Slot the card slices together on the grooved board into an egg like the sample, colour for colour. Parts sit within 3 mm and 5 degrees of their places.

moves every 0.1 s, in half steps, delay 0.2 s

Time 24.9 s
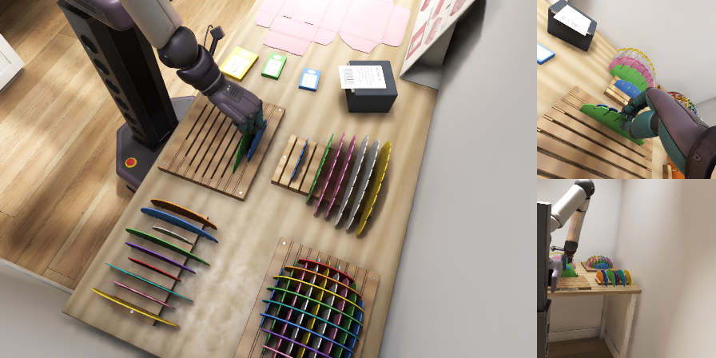C564 R493665366509600495593490464000t514542624i523554625m505554625r490543556l478541551e427536383

hold
R498500501t500509497i499495498m500495498
Rt500503499i500499499m500498499
R498498501t500499500i500501500m500501500
Rt500497500i500503500m500504500
Rt500497500i500504500
Ri500503500
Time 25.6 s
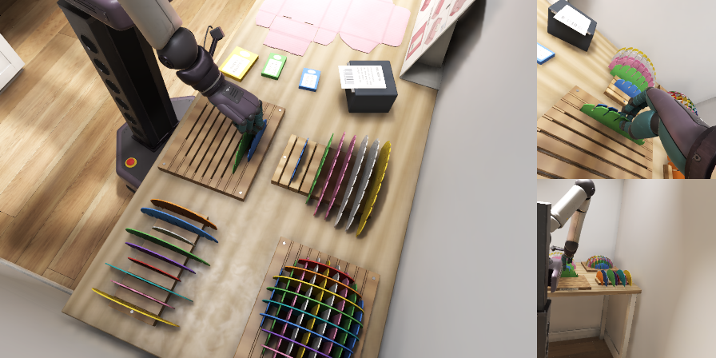C564 R493666366509600496593490464001t514540624i523555625m506555625r490543556l478541551e427536383

Rt500497500i500501500r500499502l500499501
Rm500501500r500500504l500499504
R499482503i501500500r500499504l500499503
R499452503t501498500r500497504l501499506
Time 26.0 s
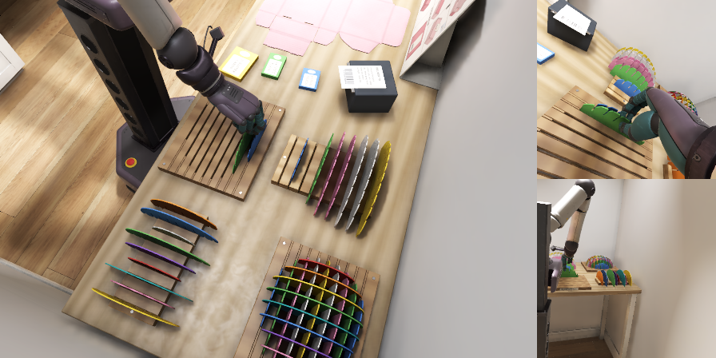C564 R493666366509600496593490464006t514537624i523558625m506558625r490542558l478541553e427536383

R511424496t501499500r500497504
R535408481m501500500r500499504
R566418466501500497500r500501503l500500502
R595444453500500496500r500500502
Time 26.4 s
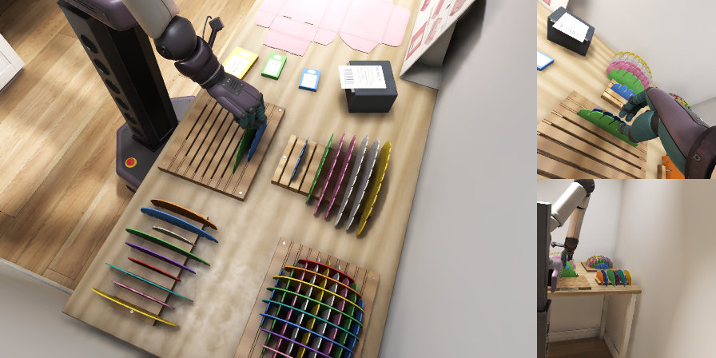C564 R495656365509599496593490464008t515535624i524558625m506558625r490540563l479540558e422531388

R609478445r500500502
R617510443498500496500
R605544450498502496500
R581574460498502496500
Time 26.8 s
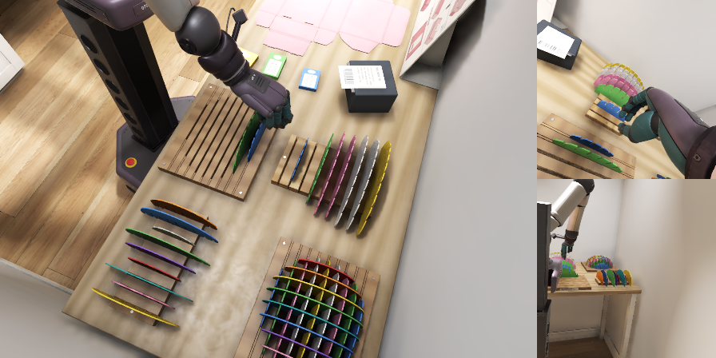C564 R511650356511599496592488464008t515535624i524558625m507558625r490540566l478540559e427534385

R554588473
R528586485498500496500
R511572494
R496554502
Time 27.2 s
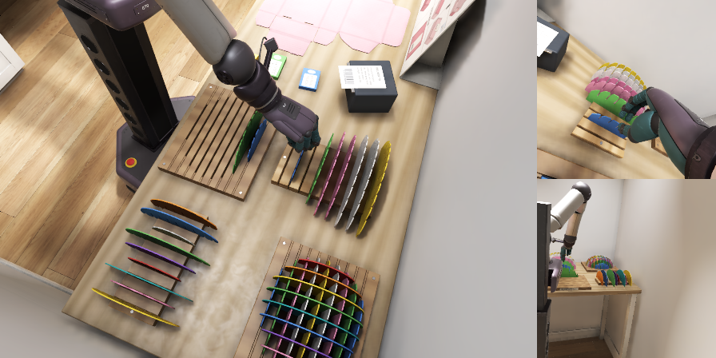C564 R523663351512599495592487463008t515535624i524558625m507558625r490540566l478540559e440544379

R493534504
R493518504
hold
hold
